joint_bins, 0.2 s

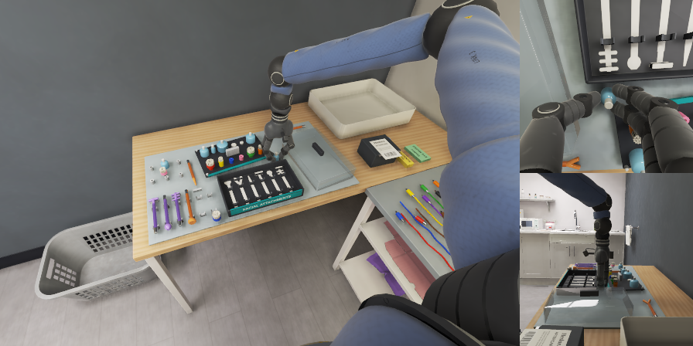R joints 99 45 -122 91 -64 6 55, 812 -391 55, 0 1 -100, 18 98 1, 14, tips 0 -19 176, 15 18 178, -15 17 178. Torso joints 702. Camera 132 -38 758, 63 -26 -73, -38 -93 0

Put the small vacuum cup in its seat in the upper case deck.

134 127 131 128 121 133 136 0 128 128 128 128 128 128 128 128 128 129
